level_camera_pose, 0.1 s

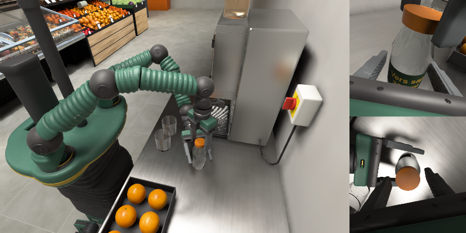R 85 594 562, 0 100 0, 62 0 -78, 68. L 89 689 545, 18 35 -92, -98 0 -19, 82. Base. Camera 747, -2 63 78, 100 3 0
R521649390500600500562500422068 L522672386518535408402500481082 B500500500

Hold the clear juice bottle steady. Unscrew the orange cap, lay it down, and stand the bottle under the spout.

R522648390500600500562500422028 L522672386518535408402500481049
